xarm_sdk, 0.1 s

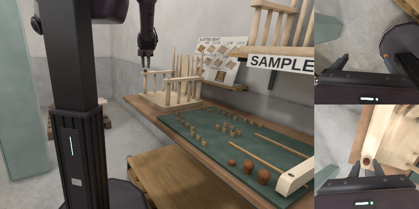R 597 -74 1009, 7 -2 -100, -39 -92 -1, 38. L 188 270 758, -1 23 -97, -29 -93 -21, 110. Base. Camera -677 -441 1162, 93 20 -32, 22 -98 3
right.set_servo_cartesian([597.5, -74.5, 1009.4, -179.7, -4.1, -23.3])
right.set_gripper_position(293)
left.set_servo_cartesian([187.6, 269.9, 757.8, -167.6, 4.2, -16.5])
left.set_gripper_position(850)
base.move(0.0, 0.0, 0.0)

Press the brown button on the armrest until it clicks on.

right.set_servo_cartesian([597.9, -74.6, 1008.7, -179.8, -4.2, -23.3])
right.set_gripper_position(0)
left.set_servo_cartesian([187.8, 270.1, 757.7, -167.6, 4.2, -16.5])
base.move(-0.1, 0.0, 0.0)
